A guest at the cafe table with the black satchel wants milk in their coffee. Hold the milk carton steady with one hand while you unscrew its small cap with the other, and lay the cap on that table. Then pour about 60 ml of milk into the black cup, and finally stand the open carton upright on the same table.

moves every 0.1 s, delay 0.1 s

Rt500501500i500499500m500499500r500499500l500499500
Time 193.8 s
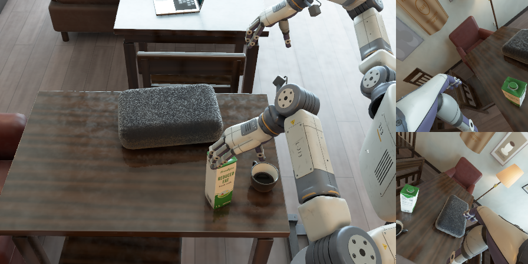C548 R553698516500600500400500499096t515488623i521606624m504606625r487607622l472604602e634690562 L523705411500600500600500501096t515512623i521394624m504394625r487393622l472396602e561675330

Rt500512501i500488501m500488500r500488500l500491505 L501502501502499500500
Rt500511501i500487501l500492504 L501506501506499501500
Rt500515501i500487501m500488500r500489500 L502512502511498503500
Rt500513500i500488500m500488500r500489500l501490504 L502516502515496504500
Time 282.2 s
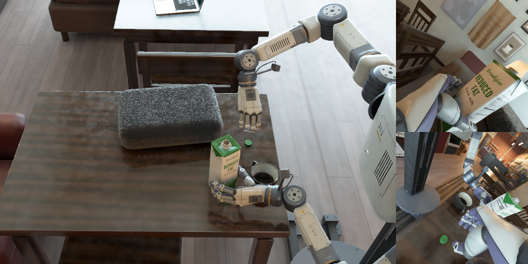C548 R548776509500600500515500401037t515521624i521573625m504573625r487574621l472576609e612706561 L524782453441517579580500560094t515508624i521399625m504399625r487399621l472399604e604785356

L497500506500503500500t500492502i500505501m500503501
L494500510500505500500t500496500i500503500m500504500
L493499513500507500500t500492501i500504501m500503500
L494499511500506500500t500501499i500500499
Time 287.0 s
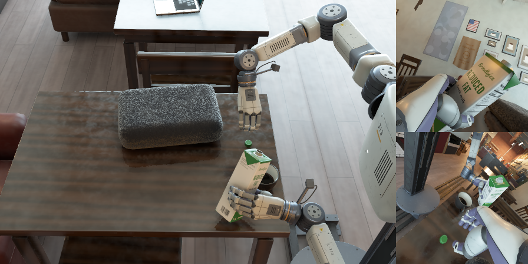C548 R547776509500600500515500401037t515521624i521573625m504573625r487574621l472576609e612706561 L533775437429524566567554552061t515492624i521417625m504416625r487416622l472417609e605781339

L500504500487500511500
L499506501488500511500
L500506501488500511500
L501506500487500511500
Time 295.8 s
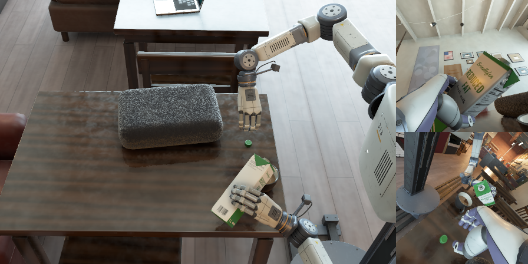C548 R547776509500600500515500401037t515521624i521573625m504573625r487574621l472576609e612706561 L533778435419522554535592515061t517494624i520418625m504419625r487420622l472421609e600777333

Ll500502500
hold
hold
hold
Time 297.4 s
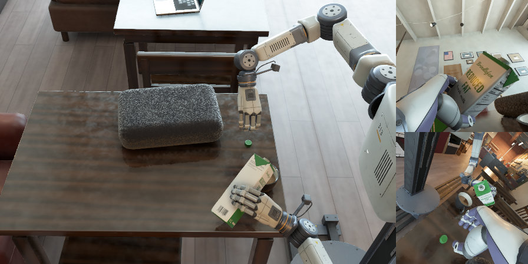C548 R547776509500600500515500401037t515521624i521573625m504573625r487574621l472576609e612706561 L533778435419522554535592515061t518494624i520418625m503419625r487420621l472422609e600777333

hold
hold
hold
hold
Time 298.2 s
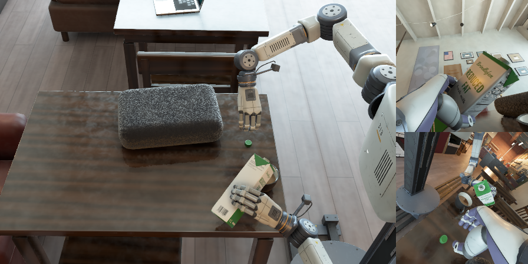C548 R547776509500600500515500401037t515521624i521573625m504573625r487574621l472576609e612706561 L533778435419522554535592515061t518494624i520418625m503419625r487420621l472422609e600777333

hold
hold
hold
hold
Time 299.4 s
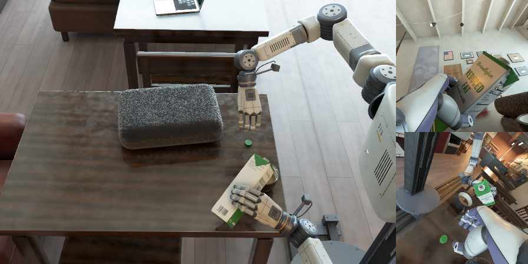C548 R547776509500600500515500401037t515521624i521573625m504573625r487574621l472576609e612706561 L533778435419522554535592515061t518494624i520418625m503419625r487420621l472422609e600777333

hold
hold
hold
hold
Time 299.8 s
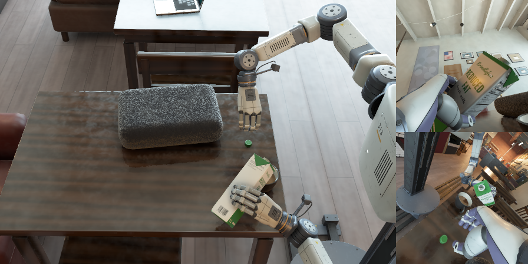C548 R547776509500600500515500401037t515521624i521573625m504573625r487574621l472576609e612706561 L533778435419522554535592515061t518494624i520418625m503419625r487420621l472422609e600777333

hold
hold
hold
hold
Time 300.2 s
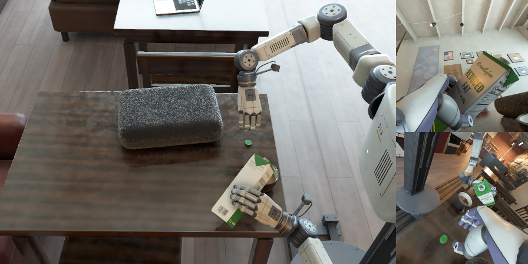C548 R547776509500600500515500401037t515521624i521573625m504573625r487574621l472576609e612706561 L533778435419522554535592515061t518494624i520418625m503419625r487420621l472422609e600777333

L499497499495500505500e494496496
L499495497490500509500
L498496497487500511500
L499497498487500511500
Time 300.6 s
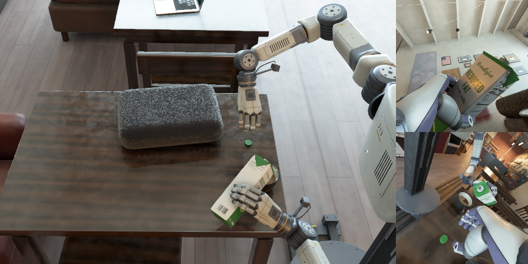C548 R547776509500600500515500401037t515521624i521573625m504573625r487574621l472576609e612706561 L532777434417520552528596507061t518494624i520418625m503419625r487420621l472422609e599776332

L500498500489500510500
L501497500491500508500
L501495500492500506500
L501493501494500505500
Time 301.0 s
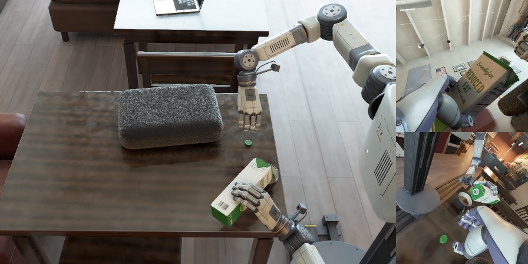C548 R547776509500600500515500401037t515521624i521573625m504573625r487574621l472576609e612706561 L532776433414517549514599491061t518494624i520419625m503419625r487420621l472422609e596774330

L500495501497500503500
L500497500
hold
hold
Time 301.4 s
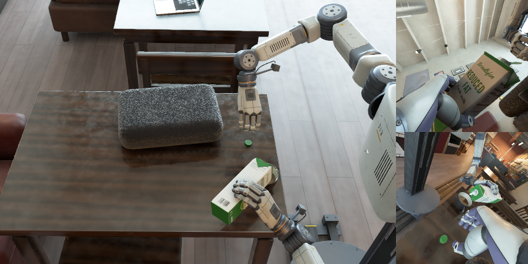C548 R547776509500600500515500401037t515521624i521573625m504573625r487574621l472576609e612706561 L532775434414516548511598486061t518494624i520419625m504419625r487420621l472422609e596773329

hold
L500500500501500499500
L500503499506500495500
L500506499511500490500
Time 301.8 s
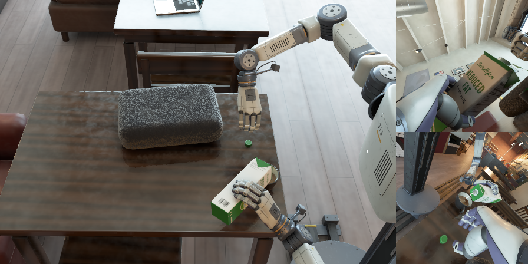C548 R547776509500600500515500401037t515521624i521573625m504573625r487574621l472576609e612706561 L532775434414516548512599488061t517494624i520419625m504419625r487420621l472421609e596773329

L500505500513500488500
L501502501513500489500
L502501502513500490500
L503502502512500490500
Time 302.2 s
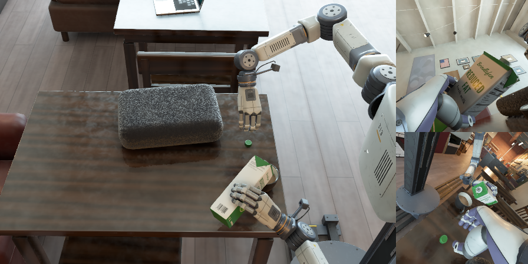C548 R547776509500600500515500401037t515521624i521573625m504573625r487574621l472576609e612706561 L532777434417520552528596507061t518494624i520419625m504419625r487420621l472421609e598775331

L502501501507500494500
hold
hold
hold
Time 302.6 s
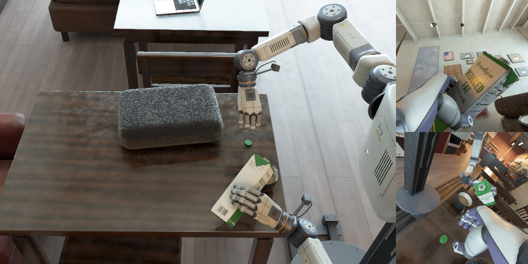C548 R547776509500600500515500401037t515521624i521573625m504573625r487574621l472576609e612706561 L533778434419522554535592516061t518494624i520419625m503419625r487420621l472422609e600777333

hold
hold
hold
hold
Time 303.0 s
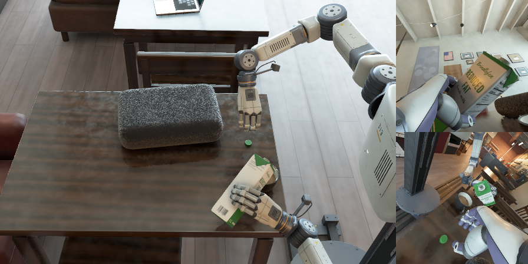C548 R547776509500600500515500401037t515521624i521573625m504573625r487574621l472576609e612706561 L533778434419522554535592515061t518494624i520419625m503419625r487420621l472422609e600777333

hold
hold
hold
hold
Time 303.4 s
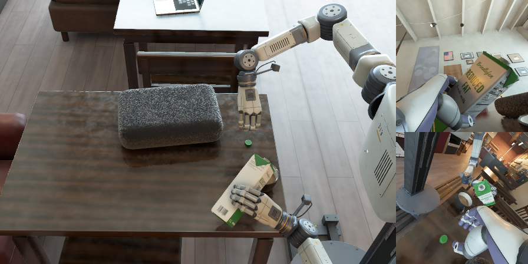C548 R547776509500600500515500401037t515521624i521573625m504573625r487574621l472576609e612706561 L533778434419522554535592515061t518494624i520419625m503419625r487420621l472422609e600777333

hold
hold
hold
hold
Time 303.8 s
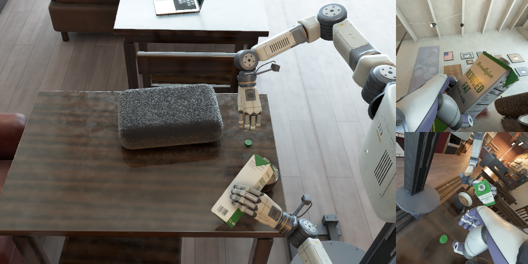C548 R547776509500600500515500401037t515521624i521573625m504573625r487574621l472576609e612706561 L533778434419522554535592515061t518494624i520419625m503419625r487420621l472422609e600777333

hold
hold
L501500500502500498500
L501500501505500495500e500501503
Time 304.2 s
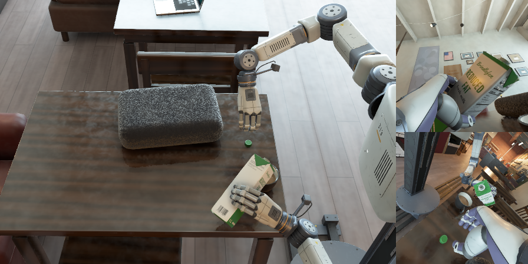C548 R547776509500600500515500401037t515521624i521573625m504573625r487574621l472576609e612706561 L533778434419522554535592516061t518494624i520419625m503419625r487420621l472422609e600777333

L501499501509500492500
L501499501512500490500
L502498501514500489500
L501496501514500488500
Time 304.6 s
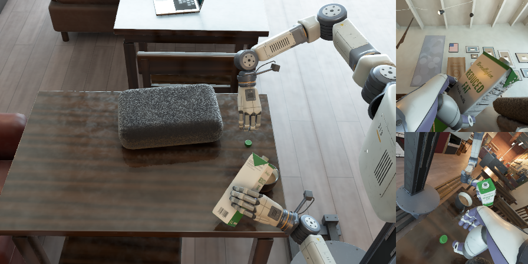C548 R547776509500600500515500401037t515521624i521573625m504573625r487574621l472576609e612706561 L533778435422524558547584529061t518494624i520419625m503419625r487420621l472422609e601778335

L500495501513500488500
L498493502513500489500
L495494503513500489500
L494495504513500489500
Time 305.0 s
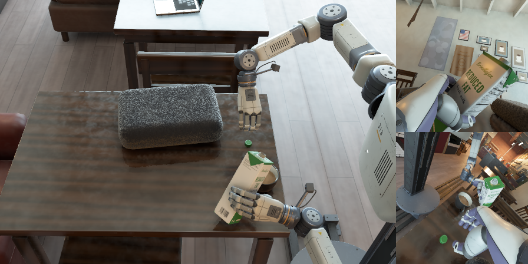C548 R547776509500600500515500401037t515521624i521573625m504573625r487574621l472576609e612706561 L533776436426524563560566545061t518494624i520419625m503419625r487420621l472422609e604780337

L493496505513500489500e499503509
L493497505513500489500e498502509
L491497505513500489500e499503510
L491498506513500488500e499503512
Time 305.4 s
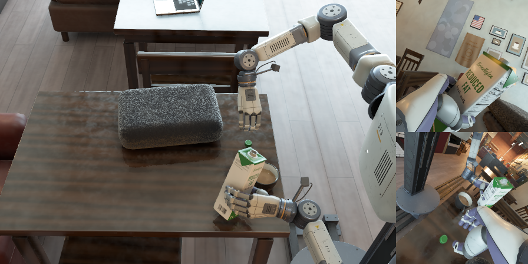C548 R547776509500600500515500401037t515521624i521573625m504573625r487574621l472576609e612706561 L529775438430523568569545556061t517494624i520419625m503419625r487420621l472422609e604782341

L491498506513499488500e499503512
L491498506514500489500e499502512
L492500505513500489500e500502510
L493500505513500489500e500502509
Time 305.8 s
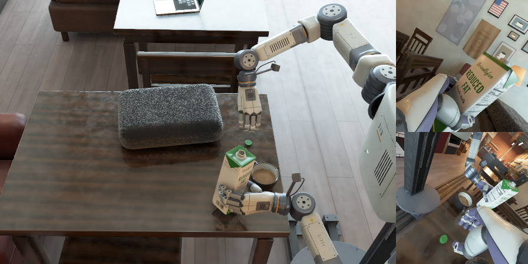C548 R547776509500600500515500401037t515521624i521573625m504573625r487574621l472576609e612706561 L525775441434520572575520563061t517494624i520418625m503419625r487420621l472421609e604783346

L493502506511500491500
L492504506508500493500
L495509504504500496500
L498512501t502470496
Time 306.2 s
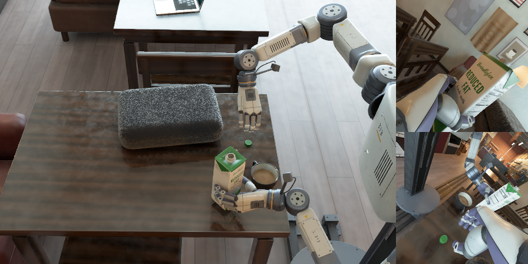C548 R547776509500600500515500401037t515521624i521573625m504573625r487574621l472576609e612706561 L522776444436517575576501565061t516494624i520418625m503419625r487419621l472421609e604784350

L500509500
hold
hold
hold
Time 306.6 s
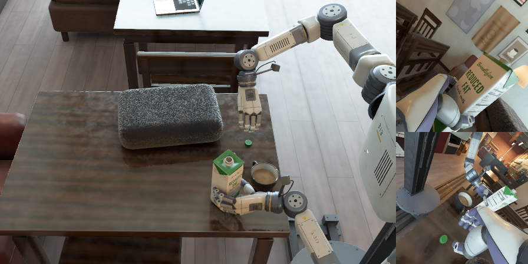C548 R547776509500600500515500401037t515521624i521573625m504573625r487574621l472576609e612706561 L522780444436517575576500565061t517494624i520418625m503419625r487419621l472421609e605784351

hold
hold
hold
L501498500
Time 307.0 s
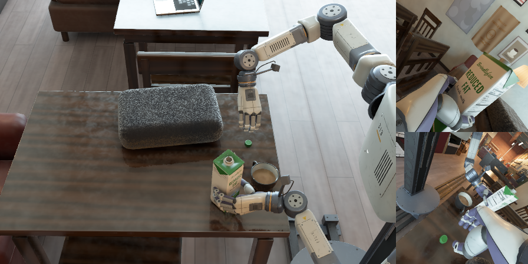C548 R547776509500600500515500401037t515521624i521573625m504573625r487574621l472576609e612706561 L522780444436517575576500565061t517494624i520418625m503419625r487419621l472421609e605784351

hold
Lt503470496
hold
hold
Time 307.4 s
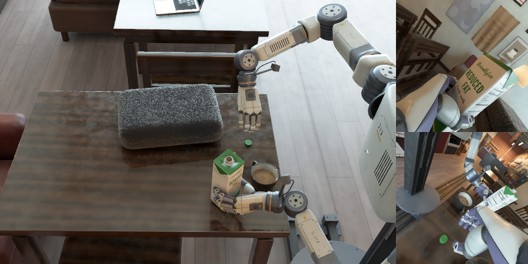C548 R547776509500600500515500401037t515521624i521573625m504573625r487574621l472576609e612706561 L522780444436517575576500565060t517494624i520418625m503419625r487420621l472421609e605784351

L500501500
L500502500
L500502500
L500502500
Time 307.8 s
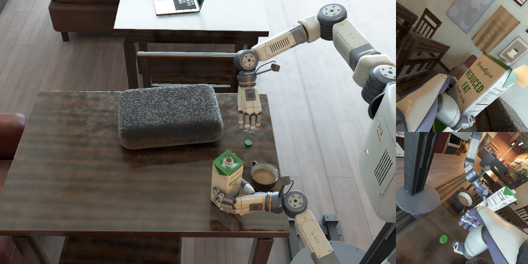C548 R547776509500600500515500401037t515521624i521573625m504573625r487574621l472576609e612706561 L522780444436517575576500565060t518494624i520418625m503419625r487420621l472421609e605784351

L501503500
L501503500
L500499500
hold
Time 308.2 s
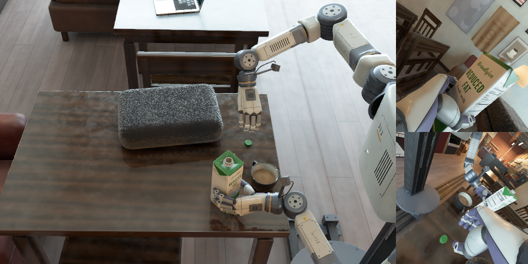C548 R547776509500600500515500401037t515521624i521573625m504573625r487574621l472576609e612706561 L522781444436517575576501565060t518494624i520418625m504419625r487420621l472421609e605784351

L500499499
hold
hold
hold
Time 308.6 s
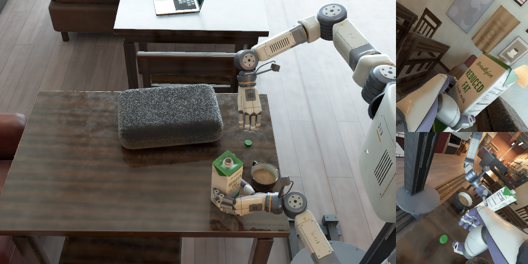C548 R547776509500600500515500401037t515521624i521573625m504573625r487574621l472576609e612706561 L522781444436517575576500565060t518494624i520418625m504419625r487420621l472421609e605785351

Lt501473497i500513499r500503500
Lt500488500i500506500m500503500r500501500l500501500
Lt500501500i500499500m500499500r500499500l500499500
Lt500503500i500498500m500497500r500497500l500497500
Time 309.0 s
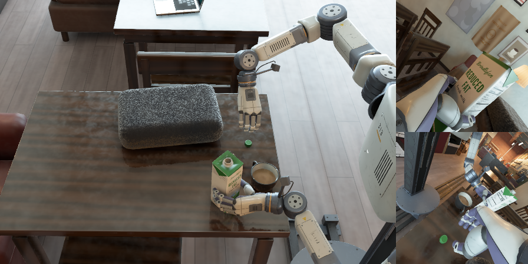C548 R547776509500600500515500401037t515521624i521573625m504573625r487574621l472576609e612706561 L522781444436517575576500565062t518495624i520418625m503418625r487419621l472421609e605785351

Lt500504500i500495500m500495500r500495500l500495500
Lt500509500i500487500m500486500r500485500l500483498
Lt498515498i501482500m500482500r500481500l500481496
Lt498514498i501487500
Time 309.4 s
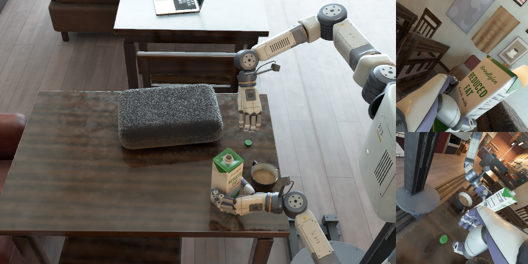C548 R548776509500600500515500401037t515521624i521573625m504573625r487574621l472576609e612706561 L522781444436517575576500565080t517504624i520408625m503409626r487409622l472408608e605784351

L500501500t498509498i501494500l500493497
Lt499499501m501498500
Lt499495502
L506498493
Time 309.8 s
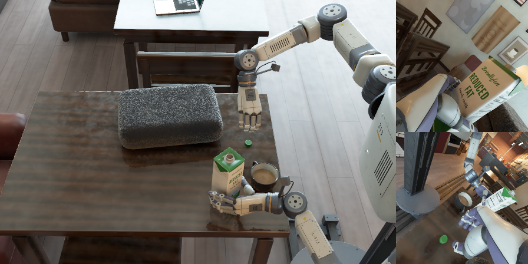C548 R547776509500600500515500401037t515521624i521573625m504573625r487574621l472576609e612706561 L522781444436517575576500565096t515513623i521398625m504398625r487398622l472398604e605785351

L513495484t500496501
L521491474
L526487468e517496466
L528484467501500500500e517493464
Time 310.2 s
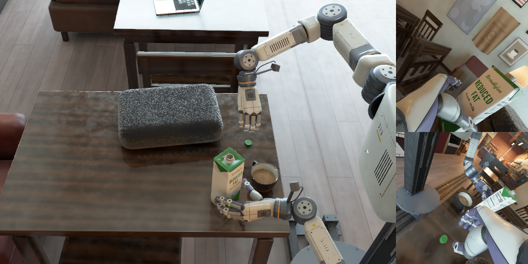C548 R547776509500600500515500401037t515521624i521573625m504573625r487574621l472576609e612706561 L529778436436518575576500565096t515509624i521398625m504398625r487398622l472398604e610784344

L527483468e518491466
L521485474e515492473
L515489482e510494481
L508494491
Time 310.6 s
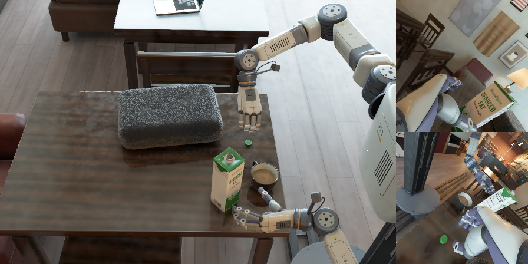C548 R548776509500600500515500401037t515521624i521573625m504573625r487574621l472576609e612706561 L539771423436517575576500565095t515508624i521398625m504398625r487398622l472398604e617781330

L503498497
hold
hold
hold
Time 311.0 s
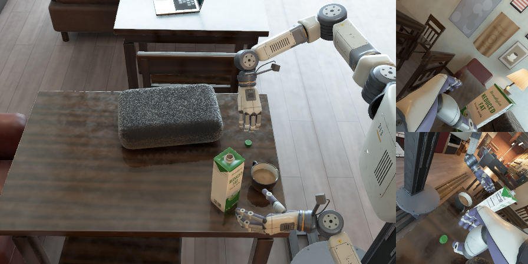C548 R547776509500600500515500401037t515521624i521573625m504573625r487574621l472576609e612706561 L541770422436517575576500565095t515508624i521398625m504398625r487398622l472398604e619780327

hold
L499501500
hold
hold
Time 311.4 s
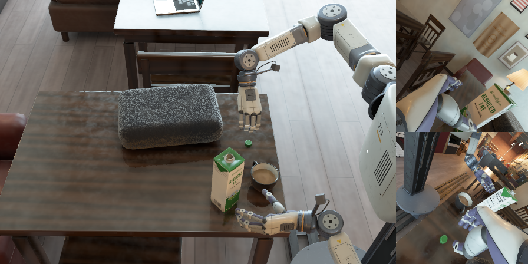C548 R547776509500600500515500401037t515521624i521573625m504573625r487574621l472576609e612706561 L540771422436517575576500565095t515508624i521398625m504398625r487398622l472398604e619780327

hold
hold
hold
hold
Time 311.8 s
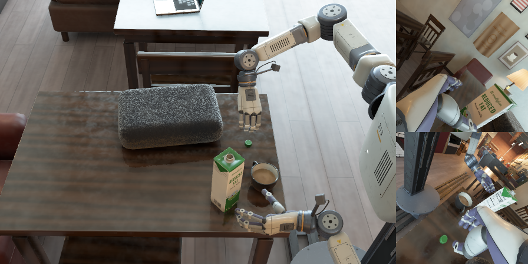C548 R547776509500600500515500401037t515521624i521573625m504573625r487574621l472576609e612706561 L540771422436517575576500565095t515508624i521398625m504398625r487398622l472398604e619780327

hold
hold
hold
hold
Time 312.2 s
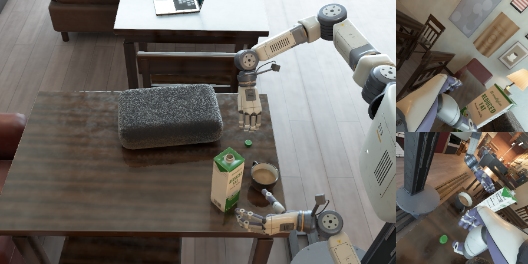C548 R547776509500600500515500401037t515521624i521573625m504573625r487574621l472576609e612706561 L540771422436517575576500565095t515508624i521398625m504398625r487398622l472398604e619780327

hold
hold
hold
hold
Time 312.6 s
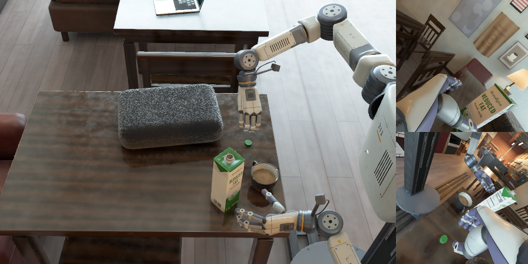C548 R547776509500600500515500401037t515521624i521573625m504573625r487574621l472576609e612706561 L540771422436517575576500565095t515508624i521398625m504398625r487398622l472398604e619780327

hold
hold
hold
hold
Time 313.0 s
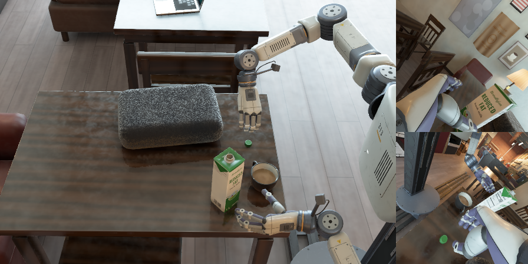C548 R547776509500600500515500401037t515521624i521573625m504573625r487574621l472576609e612706561 L540771422436517575576500565095t515508624i521398625m504398625r487398622l472398604e619780327

done
